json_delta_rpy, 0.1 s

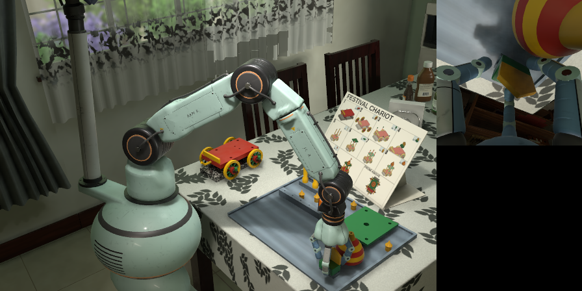R 103 -520 43, -1 1 -100, -32 -95 -1, 58, tips 0 -37 147, 31 19 147, -32 19 147. Base. Camera -853 -871 961, 71 53 -47, 57 -82 -6

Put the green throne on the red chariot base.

{"arm": {"position": {"x": 0.1, "y": 0.0, "z": -0.6}}}
